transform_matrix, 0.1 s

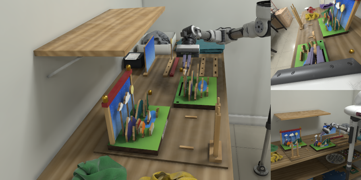R 611 225 157, -2 87 -49, 100 3 1, 7. Base. Camera 466 1376 635, 30 -84 -45, -95 -29 -9
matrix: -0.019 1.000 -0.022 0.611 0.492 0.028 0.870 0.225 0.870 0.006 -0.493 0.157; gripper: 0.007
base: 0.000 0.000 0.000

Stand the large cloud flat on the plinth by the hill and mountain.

matrix: -0.019 1.000 -0.021 0.611 0.493 0.027 0.870 0.225 0.870 0.006 -0.493 0.157; gripper: 0.022
